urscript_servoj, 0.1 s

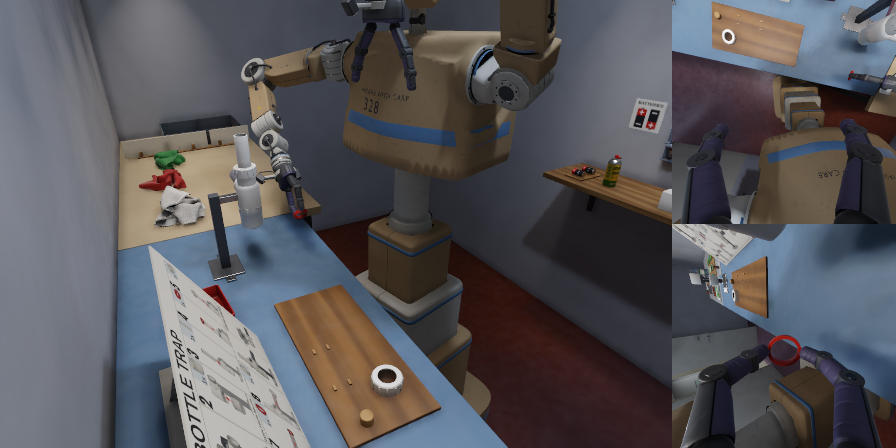R joints 73 68 -122 126 -5 0 -131, 277 -163 101, 20 78 -59, -15 -57 -81, 35, tips 0 -26 146, 0 26 146. L joints 157 13 -100 101 -84 64 -94, 253 124 472, 0 0 -100, 0 -100 0, 126, tips 0 75 146, 0 -74 147. Torso joints 602. Base. Camera 840 715 592, -55 -70 -46, -78 63 -3
servoj([1.2778, 1.1893, -2.1370, 2.1974, -0.0863, 0.0063, -2.2800]) # right
rq_move(184) # right
set_thumb([0.000, -0.026, 0.146]) # right
set_index([0.000, 0.026, 0.146]) # right
servoj([2.7318, 0.2228, -1.7372, 1.7631, -1.4718, 1.1233, -1.6427]) # left
rq_move(0) # left
set_thumb([0.000, 0.075, 0.146]) # left
set_index([0.000, -0.074, 0.147]) # left
set_torso([0.602])
set_base([0.000, 0.000, 0.0000])

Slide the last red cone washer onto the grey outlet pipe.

servoj([1.1529, 1.3627, -2.1437, 2.0047, 0.1045, 0.5032, -2.4106]) # right
rq_move(214) # right
set_thumb([0.000, -0.017, 0.144]) # right
set_index([0.000, 0.014, 0.143]) # right
servoj([2.7313, 0.2227, -1.7444, 1.7604, -1.4727, 1.1221, -1.6508]) # left
set_base([0.000, 0.000, -0.0004])
